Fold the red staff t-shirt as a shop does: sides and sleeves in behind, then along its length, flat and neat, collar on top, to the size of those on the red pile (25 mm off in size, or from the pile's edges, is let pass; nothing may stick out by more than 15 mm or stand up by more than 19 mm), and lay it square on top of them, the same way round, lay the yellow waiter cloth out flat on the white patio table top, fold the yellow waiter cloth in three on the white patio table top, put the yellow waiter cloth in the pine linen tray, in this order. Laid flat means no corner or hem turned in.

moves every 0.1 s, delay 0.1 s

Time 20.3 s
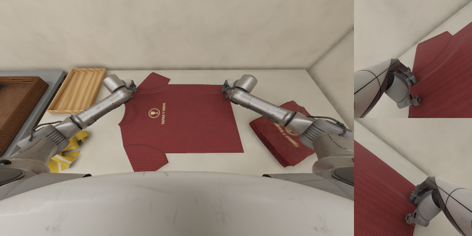C561 R581666389500600502500498600033t514522635i525573635m507571635r489571631e625602286 L428666389500600502499502400030t514477635i525430636m506430635r489429631e384611286 E500560

R500503500t501508499i500495500m500495500r500495500 Lt501491499i500507499m500505500r500505500
Rt501508500i500495500m500495500r500495500 Lt502491499i500507499m500505500r500505500
R500502499t501506500i500495500m500495500r500495500 Lt501491499i500506500m500505500r500505500
Rt501506500i500495500m500495500r500495500 Li500505500m500505500r500505500
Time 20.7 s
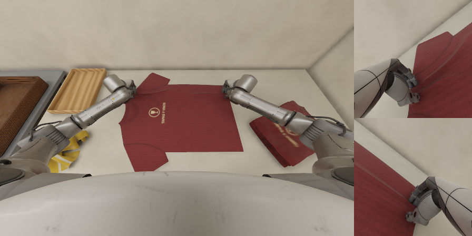C561 R581666389500600502500498600021t515528635i525567635m507565635r489565631e625602286 L428666389500600502499502400017t515470635i525438635m506436635r489435631e384611286 E500560

Rt501507500i500495500m500495500r500495500 Lt501494500i500505500m500505500r500505500
Rt501507500i500495500m500494500r500495500 L499503499t501494500i500506500m500506500r500505500
R500503499t501508500i500494500m500494500r500495500 Lt501493500i500506500m500506500r500505500
Rt501509500i500494500m500494500r500495500 Lt501497499i499507498m500506499r500506500
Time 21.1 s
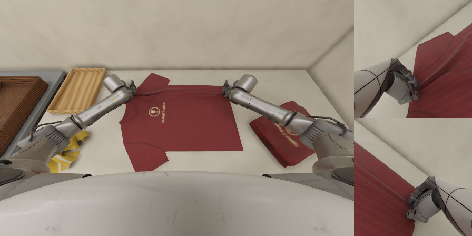C561 R581666388500600502500498600011t516533635i525561636m507559636r489559632e625602286 L428666389500600502499502400008t516466635i525443636m506441636r489441632e383611286 E500560

Rt501504499i500494499m500494499r500495500 Lm500507499r500506500
R500504500i500493499m500494499r500495500 L500503499t501490497i499505498m500503498r500505500
Ri500494499 Lt503476492i497511496m500505497
Rt501506499i500497499m500499499 Lt505464485i495517492m499508495
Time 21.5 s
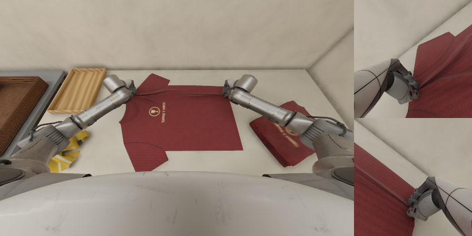C561 R581666389500600502500498600004t516534635i525555636m507553636r489553632e625602286 L428666389500600502499502400000t516463634i525447635m507446635r489448632e384611286 E500560

R500503498t502520495i498494497m499496498 L500503499t505462482i494520490m499510494
Rt504534487i496487493m499491495 Lt505463482
R500503499t506542481i495483491m499488494 Lt505463482m499511494
Rt505540481i495482491m499488494 Lt505463482m499512494
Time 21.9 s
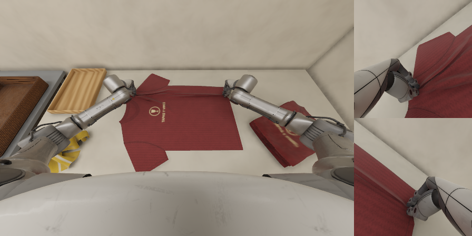C561 R581666389500600502500498600000t516538635i524551635m507552635r489551632e625602286 L428666389500600502499502400000t517460634i526448635m507445635r489449632e384611286 E500560

R500503499t505540481 Lt505463482i494520490
Rt505539481m498487493 Lt505463482
Rt505538481 Lt505463482
Rt505538481 L499504499t505463482i494522489
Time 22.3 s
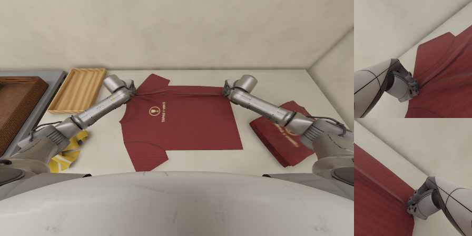C561 R581666389500600502500498600000t517540635i525552635m506552636r489551631e625602286 L428666389500600502499502400000t517459634i525447635m508445636r489449632e384611286 E500560

Rt505538481 Lt505463482
R500504499t505538481 L499503499t505463482
Rt505538481 Lt505463482
R500503499t505538481 Lt505463481
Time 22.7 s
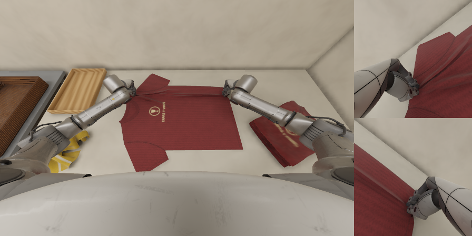C561 R581666389500600502500498600000t517540635i525552635m508552636r489551631e625602286 L428666389500600502499502400000t517459634i525447635m508445636r489449632e384611286 E500560

Rt505538481 Lt505463481
Rt505538481 Lt505463481
Rt505538481 Lt505463481
Rt505538481 Lt505463481
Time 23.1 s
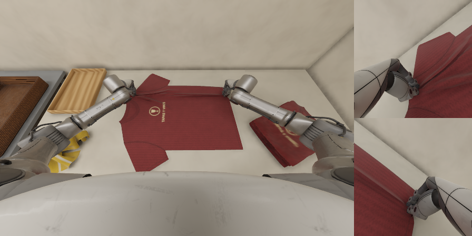C561 R581666389500600502500498600000t517540635i525552635m508552636r489551631e625602286 L428666389500600502499502400000t517459634i525447635m508445636r489449632e384611286 E500560

Rt505538481 Lt505463481
Rt505538481 Lt505463481
Rt505538481 Lt505463481
Rt505538481 Lt505463481
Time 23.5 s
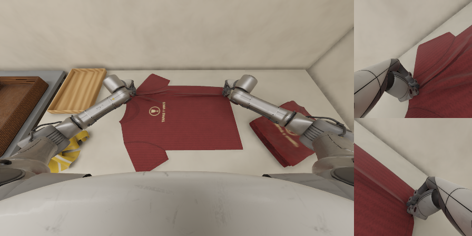C561 R581666389500600502500498600000t517540635i525552635m508552636r489551631e625602286 L428666389500600502499502400000t517459634i525447635m508445636r489449632e384611286 E500560

Rt505538481 Lt505463481
Rt505538481 Lt505463481
Rt505538481 Lt505463481
Rt505538481 Lt505463481
